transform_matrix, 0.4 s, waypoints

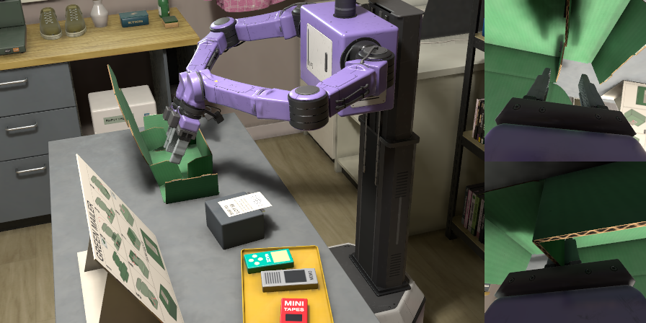R 581 -115 21, 43 0 -91, 0 100 0, 6. L 600 129 109, 43 -3 -90, 2 100 -2, 56. Base. Camera 807 1725 923, -21 -86 -47, -96 27 -5
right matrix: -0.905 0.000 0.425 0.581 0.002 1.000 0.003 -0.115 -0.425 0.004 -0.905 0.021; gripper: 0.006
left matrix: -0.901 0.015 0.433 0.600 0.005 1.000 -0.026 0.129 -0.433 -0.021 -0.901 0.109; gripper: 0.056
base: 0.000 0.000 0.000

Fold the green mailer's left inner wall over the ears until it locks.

right matrix: -0.900 0.003 0.435 0.583 -0.002 1.000 -0.010 -0.118 -0.435 -0.010 -0.900 0.001; gripper: 0.000
left matrix: -0.983 0.021 0.180 0.579 0.000 0.993 -0.119 0.204 -0.181 -0.117 -0.977 0.109; gripper: 0.064
base: 0.000 0.000 0.001
